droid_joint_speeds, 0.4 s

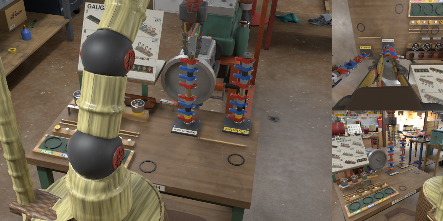R joints 0 22 20 70 0 67 170, 703 2 1129, 1 -1 -100, -18 98 -1, 27. Torso joints 251. Camera -550 -412 1806, 75 31 -59, 39 -92 2

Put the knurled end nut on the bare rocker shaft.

[0.00, 0.00, 0.00, 0.00, 0.00, 0.00, 0.00, 0.71, 0.000]
